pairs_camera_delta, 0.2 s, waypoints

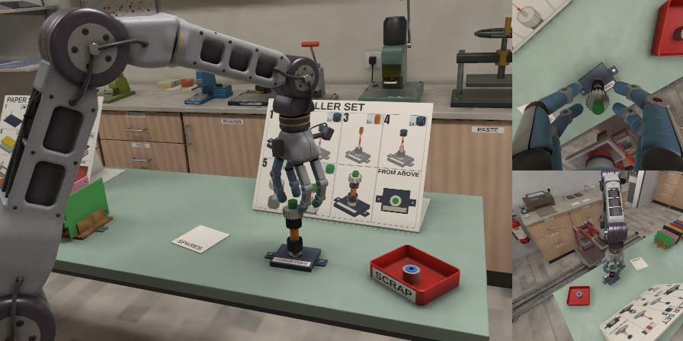R 88 57 999, 8 93 36, 54 26 -80, 47, tips 18 -32 146, 18 31 146, -18 31 146, -18 -31 147. Camera 552, -8 -93 -35

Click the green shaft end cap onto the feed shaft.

position x=+2 y=-3 z=+0 rotation rx=+0.0 ry=+0.0 rz=+0.1 grip=+1 thumb thumb_x=+0 thumb_y=+0 thumb_z=+0 index index_x=+0 index_y=+0 index_z=+0 middle middle_x=+0 middle_y=+0 middle_z=+0 ring ring_x=+0 ring_y=+0 ring_z=+0
